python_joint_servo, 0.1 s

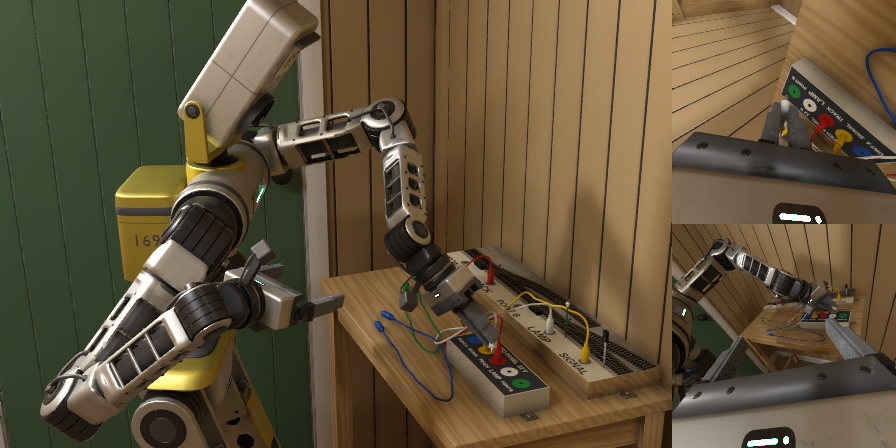R joints -40 30 77 141 -42 80 -37, 223 -280 279, 55 82 -18, 81 -57 -14, 110. L joints 107 -5 -117 89 -122 54 -29, 506 -133 126, 65 -25 -72, -37 72 -59, 11. Torso joints 433. Base. Camera 393 -1587 872, -9 93 -35, 100 8 -3
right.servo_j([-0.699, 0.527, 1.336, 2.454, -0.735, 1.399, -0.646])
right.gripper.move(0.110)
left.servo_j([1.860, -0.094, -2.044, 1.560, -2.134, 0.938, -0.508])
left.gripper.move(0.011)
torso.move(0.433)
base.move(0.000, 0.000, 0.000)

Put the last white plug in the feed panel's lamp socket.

left.servo_j([1.916, -0.150, -2.130, 1.533, -2.127, 0.969, -0.724])
left.gripper.move(0.000)
